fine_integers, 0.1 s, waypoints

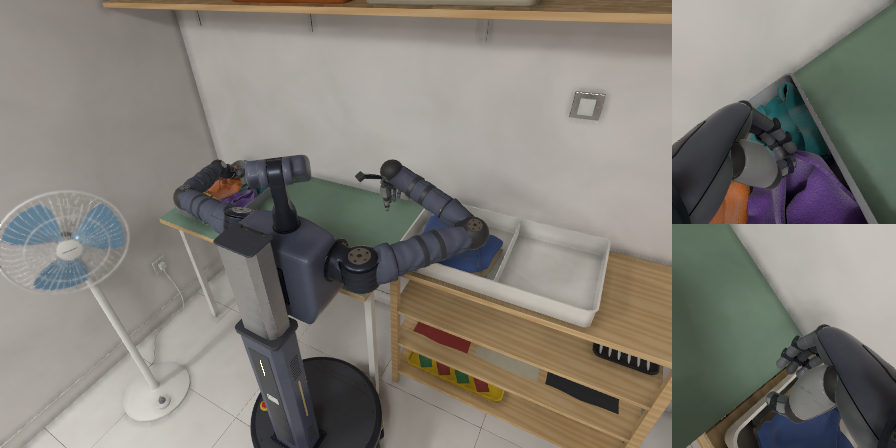R 480 -89 1003, 0 0 -100, 87 49 0, 32, tips 15 24 124, 21 70 125, 4 70 125, -12 71 121, -28 72 109. L 535 660 842, 17 -7 -98, -98 -3 -17, 1, tips 15 -39 123, 23 -55 125, 6 -54 125, -10 -43 56, -22 -42 51. Base. Camera -640 -687 1880, 64 48 -60, 54 -84 -9
48017,-8903,100310,-15886,-27091,-77,3152,1532,2355,12442,2095,6994,12518,378,7021,12490,-1240,7069,12143,-2789,7244,10899,53504,65956,84178,-21881,21354,-2659,63,1531,-3900,12318,2294,-5538,12461,594,-5388,12459,-978,-4273,5608,-2175,-4189,5098,0,0,0

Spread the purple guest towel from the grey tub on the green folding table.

48079,-8935,100346,-16066,-26993,-80,3260,1545,2301,12431,2094,6988,12520,379,7080,12465,-1309,7091,12198,-2780,7251,10896,52122,66255,88178,-21873,21369,-2671,0,1627,-4802,12013,2211,-5066,12279,546,-5018,12259,-989,-4258,5610,-2115,-4186,5117,1,1,1
